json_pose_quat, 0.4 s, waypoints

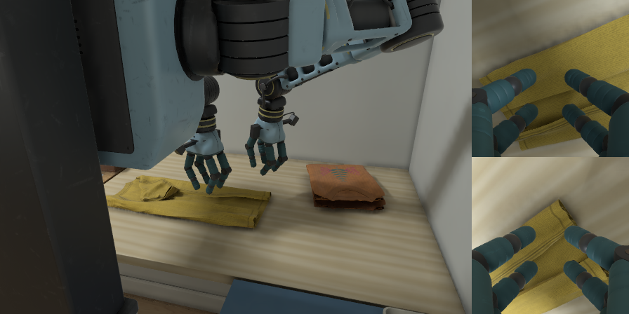R 444 -170 108, 12 13 -98, -61 -77 -17, 24, tips 19 -20 131, 19 20 131, -19 20 131, -19 -20 131. L 321 -61 98, -2 -4 -100, 38 92 -5, 24, tips 19 20 131, 19 -20 131, -19 -20 131, -19 19 131. Base. Camera -358 -349 465, 88 28 -38, 30 -95 -2
{"right": {"position": [0.444, -0.170, 0.108], "rotation": [0.080, -0.941, 0.326, -0.036], "gripper": 0.024, "thumb": [0.019, -0.020, 0.131], "index": [0.019, 0.020, 0.131], "middle": [-0.019, 0.020, 0.131], "ring": [-0.019, -0.020, 0.131]}, "left": {"position": [0.321, -0.061, 0.098], "rotation": [0.008, -0.192, -0.981, 0.024], "gripper": 0.024, "thumb": [0.019, 0.020, 0.131], "index": [0.019, -0.020, 0.131], "middle": [-0.019, -0.020, 0.131], "ring": [-0.019, 0.019, 0.131]}, "base": [0.000, 0.000, 0.000]}

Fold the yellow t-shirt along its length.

{"right": {"position": [0.446, -0.161, 0.083], "rotation": [0.018, -0.997, 0.080, -0.007], "ring": [-0.019, -0.021, 0.131]}, "left": {"position": [0.320, -0.131, 0.072], "rotation": [0.001, -0.044, -0.999, 0.005]}}
